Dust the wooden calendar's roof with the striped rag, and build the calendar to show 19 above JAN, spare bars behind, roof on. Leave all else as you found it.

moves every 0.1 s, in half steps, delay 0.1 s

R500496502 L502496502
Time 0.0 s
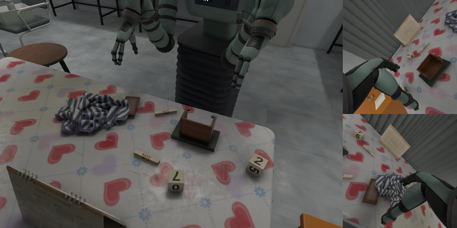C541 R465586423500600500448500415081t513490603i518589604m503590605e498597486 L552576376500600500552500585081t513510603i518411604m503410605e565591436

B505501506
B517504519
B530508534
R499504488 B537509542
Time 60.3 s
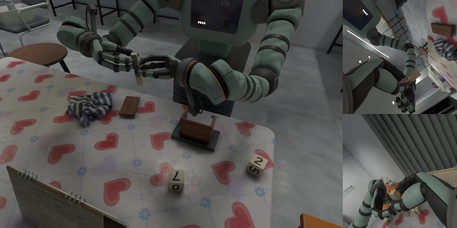C541 R479558365599514492492500400028t513519605i518560605m504560605e443589456 L484565365401515506495506400010t513473604i518452606m504450605e573585385

R476494504e500496496 L518498502498500498500
R460492507500500504500 L531506509493500489500t502488497
R447492515499500510500 L546516516488498475500
R448500525498498524500 L558530525483498461500
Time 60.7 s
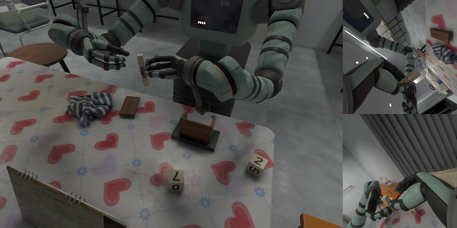C541 R470558367598518492492499400028t513519605i518560605m504559605e440587457 L490568367403525503497502400010t513473605i518452606m504450605e580587384

R465512537500496542500 L565542533476498450500
R482522548499494556500 L569550536473498442500
R497528554499492564500 L572554538473500438500e554470471
R505534556500492568500 L570556538471500438500
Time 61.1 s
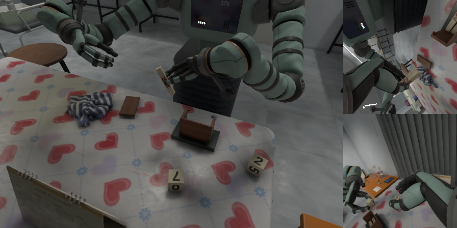C541 R464565378580560496498496400028t513519605i518560605m504559605e432580465 L508582375425566491495480402010t513473605i518452606m504450605e594584378

R507534556500492570500e475474532 L568556540471498438500
R507534558500492570500e476476530 L568556540470498436500
R507536558500492570500e478474530 L570558538470498436500
R509536555500492568500e482474526 L565558535473498440500
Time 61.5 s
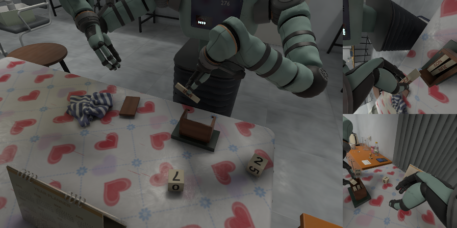C541 R464574389543590499504497400028t513519605i518560605m504559605e426575473 L521595382457587473485464408010t513473605i518452606m504450605e601574372

R509534553500492566500e486476521 L557558531475498446500
R508530543501492554500 L542560521482498459500
R507520532501494538500 L522560504490500475500
R506510518500498522500 L507558491495500486500
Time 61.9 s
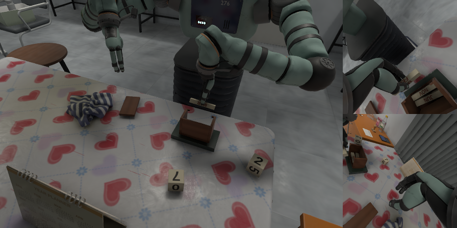C541 R464582399501600500510499401028t513519605i518560605m504559605e424570478 L531610385487591460473457413010t513473605i518452606m504450605e599570371

L499556486
R502498502 L497546488
L497530492
L500516496e499522510
